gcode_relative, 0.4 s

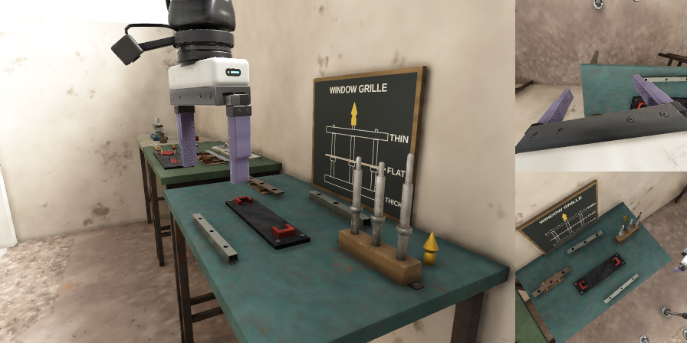R 504 -234 243, 0 0 -100, 0 100 0, 110. Base. Camera 309 -567 323, 61 76 -23, 77 -63 -2

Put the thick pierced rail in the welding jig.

M100 (base) 68.7 64.9 -7.9
